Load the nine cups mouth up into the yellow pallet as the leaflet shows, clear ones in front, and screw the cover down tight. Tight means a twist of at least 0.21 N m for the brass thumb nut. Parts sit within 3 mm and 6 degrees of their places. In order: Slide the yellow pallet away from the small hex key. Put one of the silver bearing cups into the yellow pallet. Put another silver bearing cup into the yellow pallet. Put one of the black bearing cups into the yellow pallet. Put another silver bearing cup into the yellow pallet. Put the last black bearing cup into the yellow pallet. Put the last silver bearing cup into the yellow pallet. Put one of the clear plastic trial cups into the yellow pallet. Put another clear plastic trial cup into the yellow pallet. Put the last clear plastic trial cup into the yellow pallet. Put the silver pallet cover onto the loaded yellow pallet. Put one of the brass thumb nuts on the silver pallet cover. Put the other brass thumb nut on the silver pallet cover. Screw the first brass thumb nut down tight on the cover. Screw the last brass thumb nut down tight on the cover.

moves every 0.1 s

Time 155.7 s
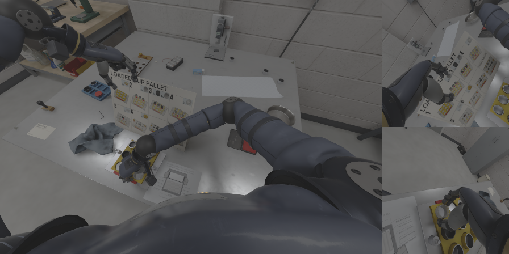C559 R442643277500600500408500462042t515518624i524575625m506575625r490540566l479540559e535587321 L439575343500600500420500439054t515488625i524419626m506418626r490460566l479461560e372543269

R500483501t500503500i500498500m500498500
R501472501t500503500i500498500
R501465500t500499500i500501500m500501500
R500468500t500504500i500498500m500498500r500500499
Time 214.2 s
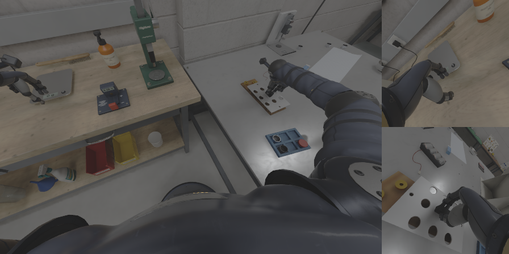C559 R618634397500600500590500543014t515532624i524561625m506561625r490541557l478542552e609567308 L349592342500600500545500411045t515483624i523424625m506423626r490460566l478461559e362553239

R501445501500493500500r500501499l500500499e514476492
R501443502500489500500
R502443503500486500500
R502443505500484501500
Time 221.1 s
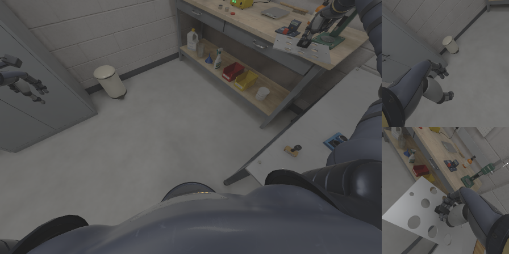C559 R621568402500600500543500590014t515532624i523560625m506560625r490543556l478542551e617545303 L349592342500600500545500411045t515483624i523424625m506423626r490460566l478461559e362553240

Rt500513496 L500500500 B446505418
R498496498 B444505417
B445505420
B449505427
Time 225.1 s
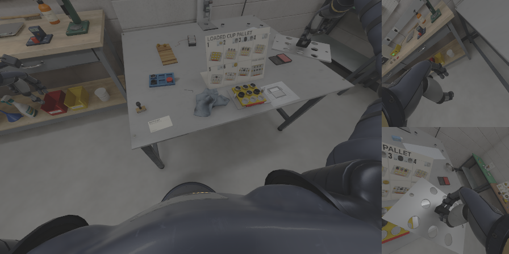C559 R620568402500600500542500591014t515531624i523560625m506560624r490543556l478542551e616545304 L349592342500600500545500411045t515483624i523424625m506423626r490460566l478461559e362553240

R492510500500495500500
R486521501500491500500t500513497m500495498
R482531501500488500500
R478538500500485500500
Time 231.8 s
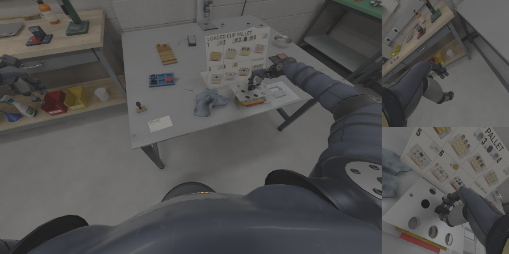C559 R591632404500600500472500596014t515532624i523560626m505561626r490543556l478542551e613568304 L349592342500600500545500411045t515483624i523424625m506423626r490460566l478461559e362553240

hold
hold
R499497499501501499500
hold
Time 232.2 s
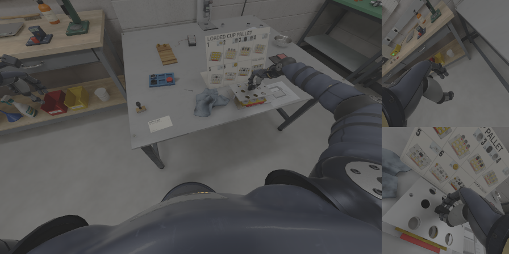C559 R591632404501600500473500596014t515532624i523560626m505561626r490543556l478542551e613568304 L349592342500600500545500411045t515483624i523424625m506423626r490460566l478461559e362553240

R500497500500501499500
R500497500500501499500
hold
hold
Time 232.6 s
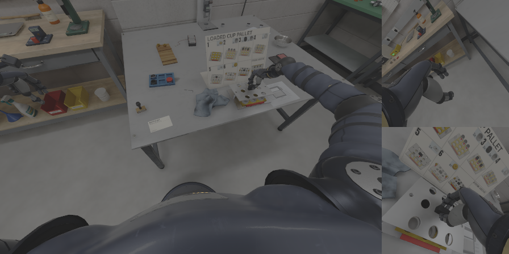C559 R591632404502600501474500597014t515532624i523560626m505561626r490543556l478542551e613567304 L349592342500600500545500411045t515483624i523424625m506423626r490460566l478461559e362553240

hold
hold
R500499499
R500500499501500499500
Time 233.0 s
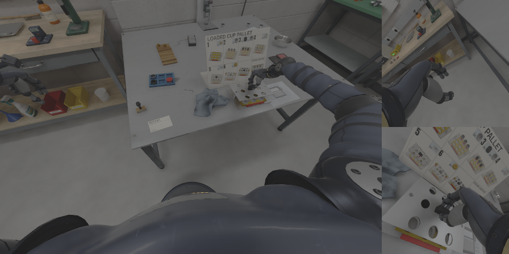C559 R591632404502600501474500597014t515532624i523560626m505561626r490543556l478542551e613567304 L349592342500600500545500411045t515483624i523424625m506423626r490460566l478461559e362553240

R500500500
R500501500
R500501500
R499502499
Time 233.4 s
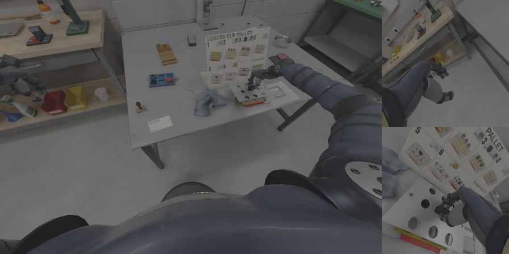C559 R591633404503600501474499597014t515532624i523560626m505561626r490543556l478542551e613568304 L349592342500600500545500411045t515483624i523424625m506423626r490460566l478461559e362553240

R498501500
R499501500
R501500500
R501501499
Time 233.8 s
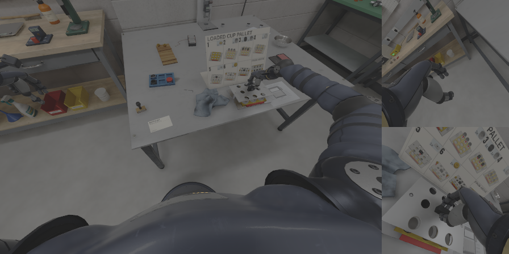C559 R591634404503600501474499597014t515532624i523560626m505561626r490543556l478542551e613568304 L349592342500600500545500411045t515483624i523424625m506423626r490460566l478461559e362553240

R500502498
R500502498
R500502500
R499502501
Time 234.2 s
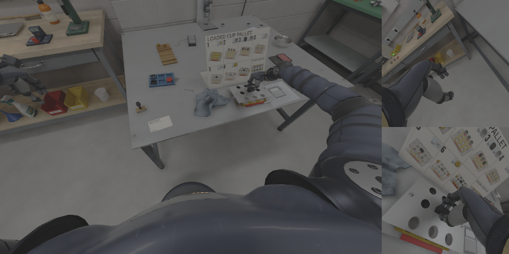C559 R591636404503600501474499597014t515532624i523560626m505561626r490543556l478542551e612569304 L349592342500600500545500411045t515483624i523424625m506423626r490460566l478461559e362553240

R499501500
hold
R500499499
hold
Rm500494497
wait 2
R500499500t501510497i500495498m500495498
Rt500503499i500498499m500498499
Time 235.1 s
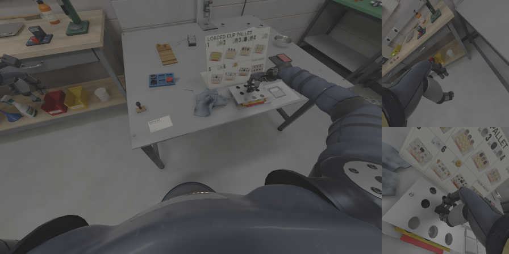C559 R591637404503600502474499597014t515532624i524560626m505561625r490543556l478542551e612569304 L349592342500600500545500411045t515483624i523424625m506423626r490460566l478461559e362553240

Rt500499500i500501500m500501500
Rt500498500i499502500m500502500
Rt500497500i500504500m500504500
Rt500497500i500505500m500505500
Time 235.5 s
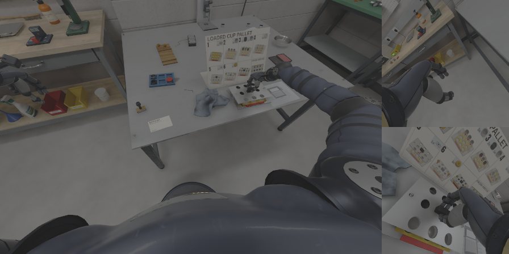C559 R591636404503600502474499597019t515529624i523563625m506563625r490543556l478542551e612569304 L349592342500600500545500411045t515483624i523424625m506423626r490460566l478461559e362553240

Rt500494500i500508500m500507500r500498504l501499504
Rr500499504l500499503
Rt500497500r500498507l501498506
Ri500501500m501501500l500500503
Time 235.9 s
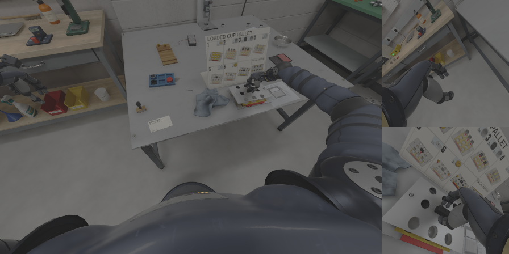C559 R591636404503600502474499597031t515524624i523570625m506570625r490541560l478540555e612569304 L349592342500600500545500411045t515483624i523424625m506423626r490460566l478461559e362553240

Rr500500504l500500503
Rr500500502l500500502
Rr500500502
hold
Rr500500501l501500501
Rr500500501
hold
R500501500l500499501
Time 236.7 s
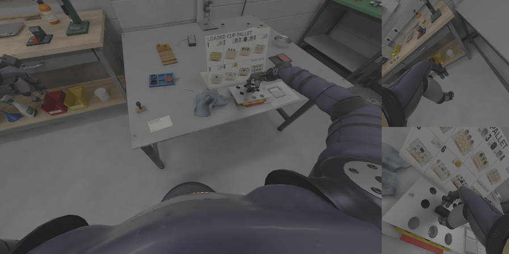C559 R591636404503600501474499597032t514523624i523570625m507570625r490541566l479540559e612569304 L349592342500600500545500411045t515483624i523424625m506423626r490460566l478461559e362553240

hold
hold
hold
R500493500499500502500 L507500499
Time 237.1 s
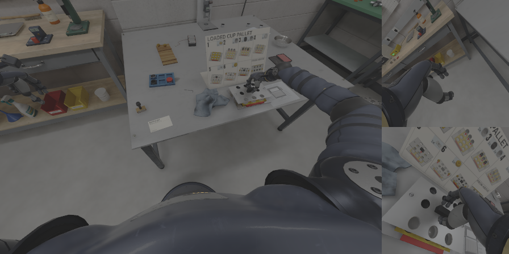C559 R591637404503600502474499597032t514523624i523570625m507570625r490540566l478539560e612570305 L349592342500600500545500411045t515483624i523424625m506423626r490460566l478461559e362553240

R501484500 L515500499500499500500
R504470499499500502500 L528499498
R506460497t501496500i500504500m500504500 L539499498500498500500
R511452496500500500500t501494500i500506500m500507500 L547500497
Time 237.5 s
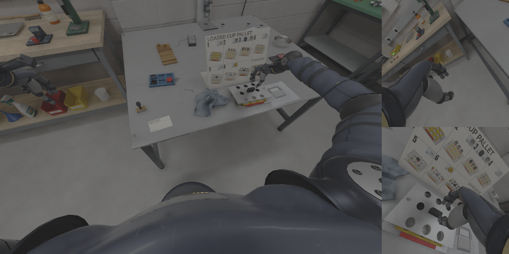C559 R592625403500600500474500597033t515523624i523571625m507571625r490540566l478539560e615565303 L360592341500600500547500412045t515483624i523424625m506423626r490460566l478461559e362553239

R514449495t500494500 L552500497500498500500
R516447495e510479493 L553500498
R516448495500499500500 L553500498499499500500
R516448496 L553500498499498499500e505502521
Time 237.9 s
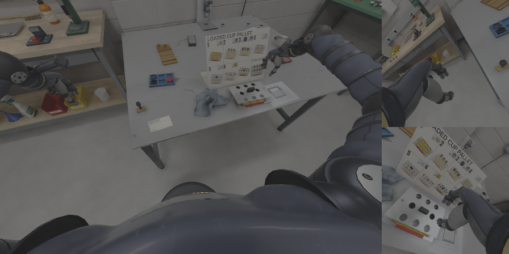C559 R599600401500600501473499596045t515517625i523576625m507577625r490540566l478539560e619557300 L385592340500600500549500413045t515483624i523424625m506423626r490460566l478461559e363555244

R516448495 L554499498500498499500e507501525
R516448495 L553499498500499500500e508502527
R516449495 L552500497499499500500
R515452495 L549500498500498500500
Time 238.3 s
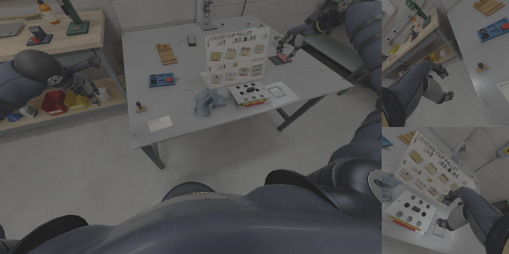C559 R605581399500600501473499596045t515517625i523576625m507577625r490540566l478539560e620551300 L405592340500600500551500414045t515483624i523424625m506423626r490460566l478461559e366556256

R513457496 L544500499
R510468497 L533500499
R506479498 L521500499499499500500
R503490499 L510501499
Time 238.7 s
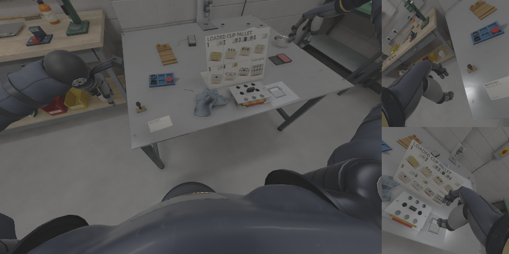C559 R610566398500600501473499596045t515517625i523576625m507577625r490540566l478539560e619547301 L420592339500600500553500415045t515483624i523424625m506423626r490460566l478461559e371557267

hold
L500500500
hold
hold
B500500506
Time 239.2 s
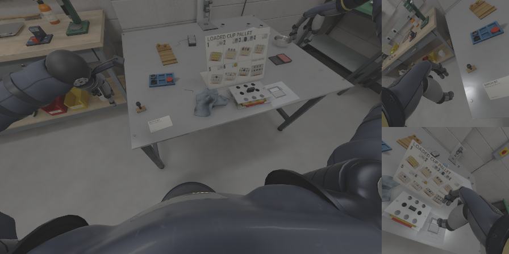C559 R610566398500600501473500596045t515517625i523576625m507577625r490540566l478539560e618546302 L420592339500600500553500415045t515483624i523424625m506423626r490460566l478461559e372558267

B500500517
B500500530
R497499500500499500500 L497500499 B500500542
B500500552
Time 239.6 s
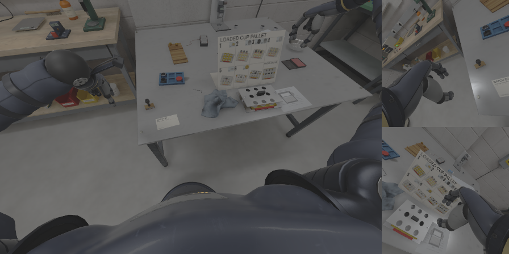C559 R610566398500600501472499596045t515517625i523576625m507577625r490540566l478539560e620546299 L420592339500600500553500415045t515483624i523424625m506423626r490460566l478461559e372558270

R497499501 B500500561
B500500568
B500500573
L499501499 B500500576
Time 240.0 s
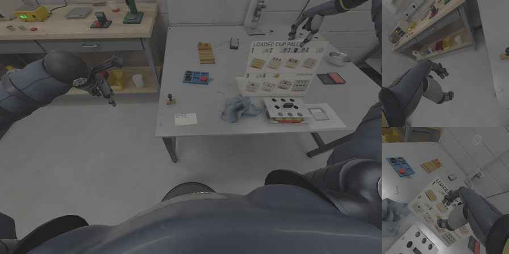C559 R609566398500600500472499596045t515517625i523576625m507577625r490540566l478539560e618546302 L420592339500600500553500415045t515483624i523424625m506423626r490460566l478461559e371557267

B500500578
B500500579
B500500576
B500500571
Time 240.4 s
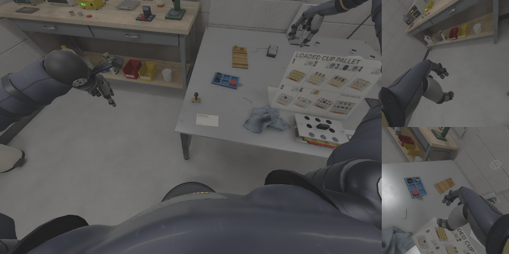C559 R610566398500600500472500596045t515517625i523576625m507577625r490540566l478539560e618546302 L420592339500600500553500415045t515483624i523424625m506423626r490460566l478461559e371558267

B500500565
B500500557
L501499500 B500500548
R501500499 B500500537
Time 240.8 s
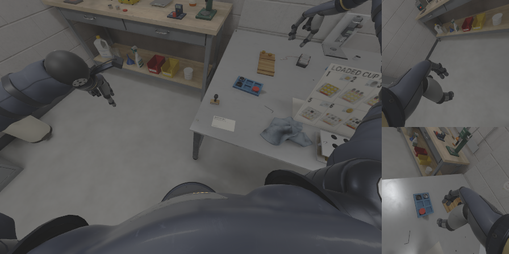C559 R610566398500600500472500596045t515517625i523576625m507577625r490540566l478539560e618546302 L420592339500600500553500415045t515483624i523424625m506423626r490460566l478461559e372558267

B500500525
R502500499 B500500513
R503500499 L502500501 B501500506
B504500509
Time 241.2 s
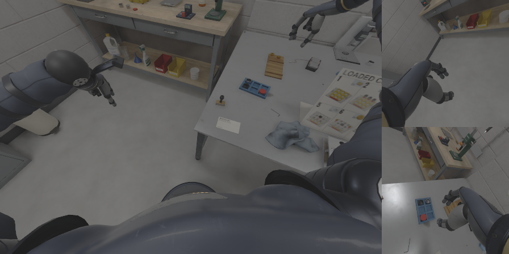C559 R610566398500600501473499596045t515517625i523576625m507577625r490540566l478539560e618546302 L420592339500600500553500415045t515483624i523424625m506423626r490460566l478461559e372558267

B509500518
L498501500 B513500528
R496501502 L497501501 B517501537
B522501546
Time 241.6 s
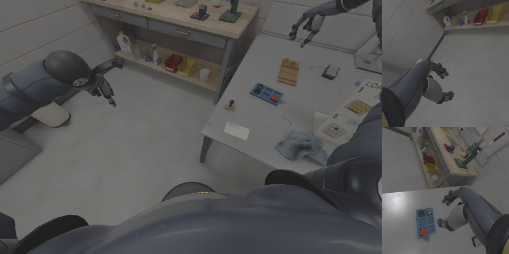C559 R610566398500600501472499596045t515517625i523576625m507577625r490540566l478539560e620546298 L420592339500600500553500415045t515483624i523424625m506423626r490460566l478461559e372558268

R498500501 L499500500 B526501553
B528502559
B531502567
R498499500 L498500499 B534502571
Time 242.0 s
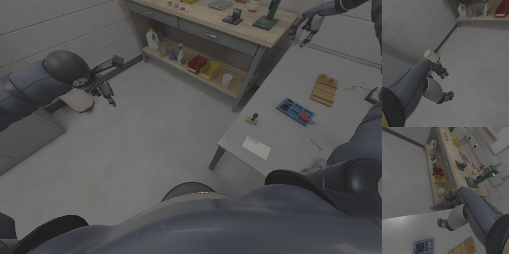C559 R610566398500600501472499596045t515517625i523576625m507577625r490540566l478539560e620546297 L420592339500600500553500415045t515483624i523424625m506423626r490460566l478461559e373558268

R498499500 B536503575
B537503580
B538503580
B539503580
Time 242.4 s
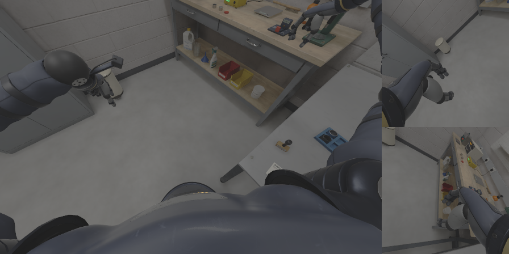C559 R609566398500600500472500596045t515517625i523576625m507577625r490540566l478539560e621546296 L420592339500600500553500415045t515483624i523424625m506423626r490460566l478461559e373558268

B539503582
R499499500 B538503581
B536503578
B535503574
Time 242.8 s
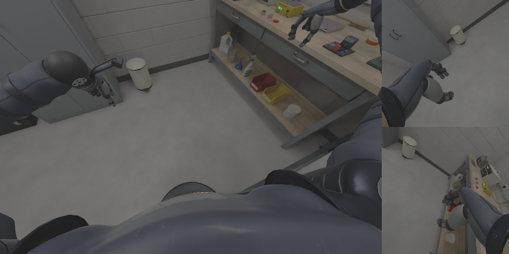C559 R609566398500600500472500596045t515517625i523576625m507577625r490540566l478539560e621546297 L420592339500600500553500415045t515483624i523424625m506423626r490460566l478461559e373557268

B533503569
B531502564
B527502557
R501499498 B524502550
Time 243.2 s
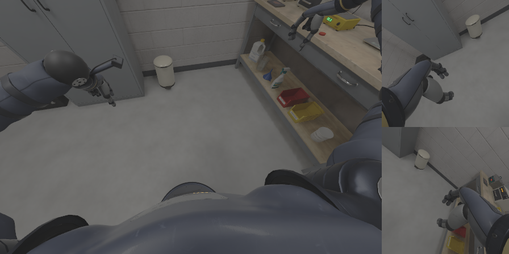C559 R609566398500600500472500596045t515517625i523576625m507577625r490540566l478539560e620546298 L420592339500600500553500415045t515483624i523424625m506423626r490460566l478461559e373557267

R501499497500500500500 L501499499 B520502543
B517501534
R502499499 B512501525
B508501517
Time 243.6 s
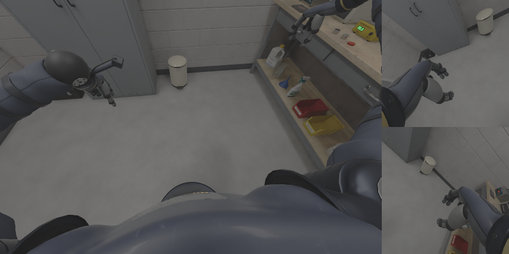C559 R610566398500600500472500596045t515517625i523576625m507577625r490540566l478539560e619546301 L420592339500600500553500415045t515483624i523424625m506423626r490460566l478461559e372557267

R502500498 L502499500
R502499497
hold
hold
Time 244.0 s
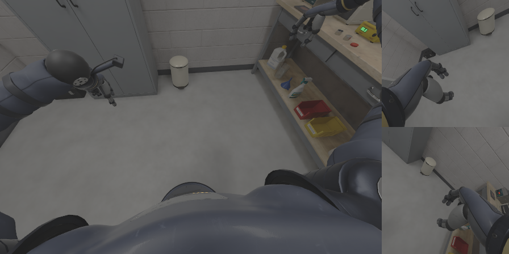C559 R610566398500600500473500596045t515517625i523576625m507577625r490540566l478539560e618546302 L420592339500600500553500415045t515483624i523424625m506423626r490460566l478461559e371558268

hold
hold
R499500500
hold
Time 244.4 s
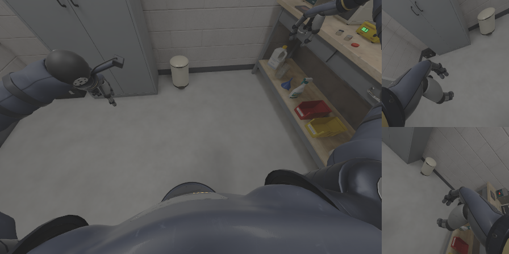C559 R610566398500600500472500596045t515517625i523576625m507577625r490540566l478539560e618546302 L420592339500600500553500415045t515483624i523424625m506423626r490460566l478461559e372558267

hold
hold
B500500499
B500500490
B500500473
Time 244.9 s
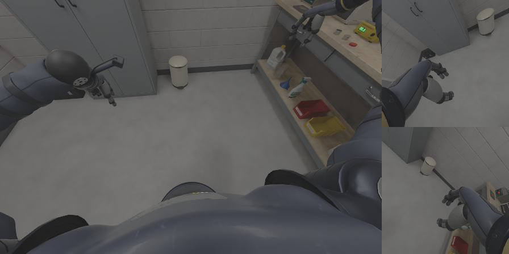C559 R610566398500600500472500596045t515517625i523576625m507577625r490540566l478539560e618546302 L420592339500600500553500415045t515483624i523424625m506423626r490460566l478461559e372558267

R503500499 L502500500 B500500456
B500500447
B500500449
R500500499 L500499500 B500500460
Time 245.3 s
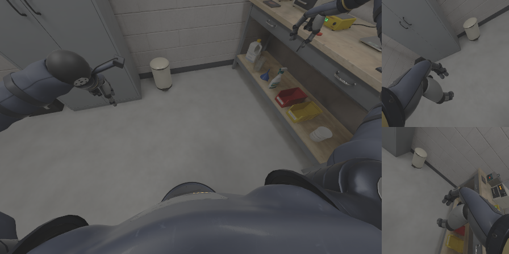C559 R610566398500600500473500596045t515517625i523576625m507577625r490540566l478539560e616546303 L420592339500600500553500415045t515483624i523424625m506423626r490460566l478461559e370558265

B500500479
R496498500
R496499501 L497501499
hold
